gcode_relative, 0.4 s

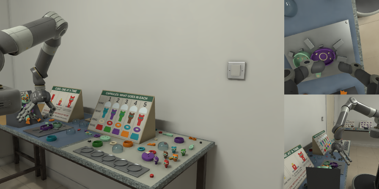R 433 444 84, 0 0 -100, -98 19 0, 27, tips 0 -26 158, 30 123 159, 0 24 160, -30 125 157. Base. Camera -117 -938 441, 71 69 -15, 70 -72 1

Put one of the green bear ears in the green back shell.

G91 G1 X0.0 Y0.0 Z0.0 A0.0 B0.0 C0.0 S27.4
M100 (index) 0.0 0.3 -1.0
M100 (base) 98.1 0.6 0.7
